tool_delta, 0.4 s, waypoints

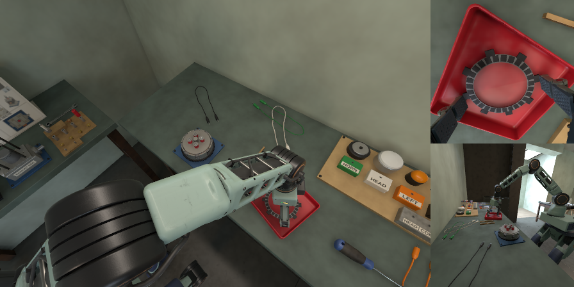R 175 672 177, 20 98 -4, 17 0 99, 127. Base. Camera 689, -7 84 53, 100 9 0

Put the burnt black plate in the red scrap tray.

R501500502500500500494 B500500500
